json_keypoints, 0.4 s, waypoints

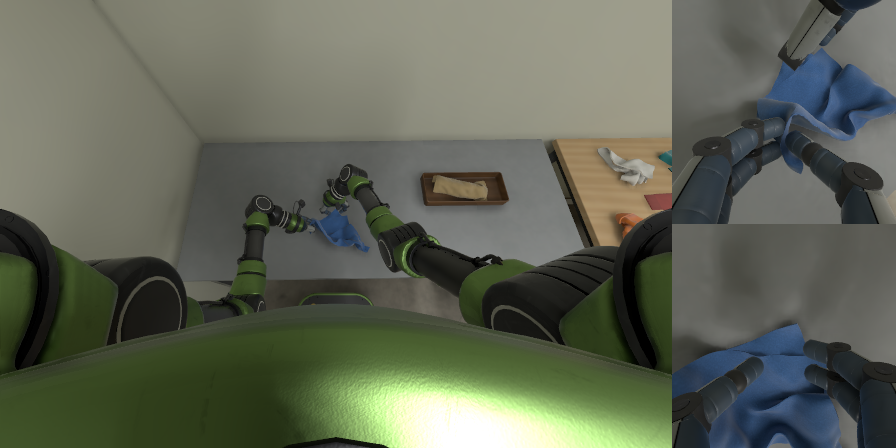R 516 6 854, 0 -1 -100, 35 -94 1, 33, tips 0 -26 145, 12 25 147, -12 24 146. L 436 102 897, 26 -40 -88, -58 -79 18, 0, tips 0 10 146, 12 -7 147, -12 -8 147. Base. Head 0 69. Camera 89 1 1802, 36 0 -93, 0 -100 0
{"right": {"points": [515.9, 6.4, 973.7, 506.5, 30.8, 853.6, 525.2, -19.4, 853.9], "thumb": [0.0, -26.1, 145.1], "index": [11.5, 24.6, 146.7], "middle": [-11.5, 24.5, 146.4]}, "left": {"points": [404.4, 150.0, 1002.5, 430.3, 94.3, 898.9, 442.1, 110.5, 895.2], "thumb": [0.0, 9.8, 146.0], "index": [11.5, -7.5, 147.3], "middle": [-11.5, -7.7, 147.3]}, "base": [0.0, 0.0, 0.000], "head": [-0.001, 1.200]}

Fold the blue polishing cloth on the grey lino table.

{"right": {"points": [516.7, 8.9, 947.3, 507.6, 34.0, 827.2, 525.4, -17.0, 827.3], "thumb": [0.0, -26.9, 145.8], "index": [11.5, 24.7, 146.7], "middle": [-11.5, 25.0, 146.5]}, "left": {"points": [404.7, 150.5, 1002.7, 430.6, 94.9, 899.1, 442.3, 110.9, 895.4], "thumb": [0.0, -1.2, 141.4], "index": [11.5, 1.0, 143.8], "middle": [-11.5, 0.9, 143.7]}, "base": [0.1, 0.0, 0.000], "head": [0.002, 1.200]}
